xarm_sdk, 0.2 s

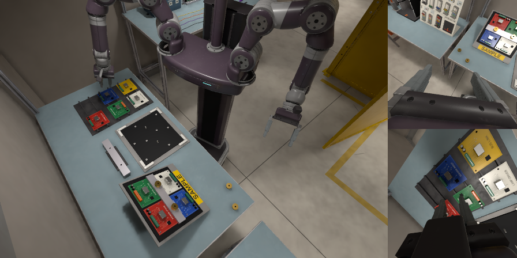R 296 -476 1011, 8 -23 -97, -66 72 -23, 33. L 213 444 1102, 73 7 -68, 6 -100 -4, 94. Base. Camera 787 373 1835, -49 -28 -83, -52 86 1
right.set_servo_cartesian([296.0, -475.6, 1010.8, -166.9, -5.4, -138.7])
right.set_gripper_position(298)
left.set_servo_cartesian([212.7, 443.8, 1101.8, -176.3, -46.9, 0.7])
left.set_gripper_position(850)
base.move(0.0, 0.0, 0.0)

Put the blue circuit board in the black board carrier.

right.set_servo_cartesian([292.6, -493.7, 981.7, -170.6, -20.0, -127.9])
left.set_servo_cartesian([212.8, 443.9, 1101.8, -176.2, -46.8, 0.7])
base.move(0.1, -0.1, 0.0)
